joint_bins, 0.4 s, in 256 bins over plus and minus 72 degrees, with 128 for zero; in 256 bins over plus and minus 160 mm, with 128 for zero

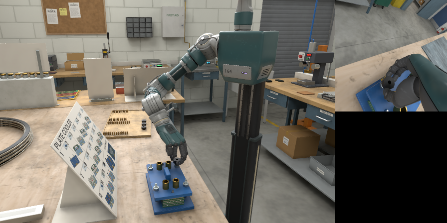R joints 39 34 -53 100 75 -68 -43, 464 -6 90, 1 2 -100, 2 100 2, 22, tips 15 32 123, 23 70 125, 6 68 125, -10 40 62, -21 40 56. Torso joints 874. Base. Camera 1042 529 545, -67 -67 -32, -71 71 0

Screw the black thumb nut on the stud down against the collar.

107 123 137 152 57 124 223 15 129 132 127 127 124 127 128 126 127 128 128 126 128 128 126 128 128 128 128
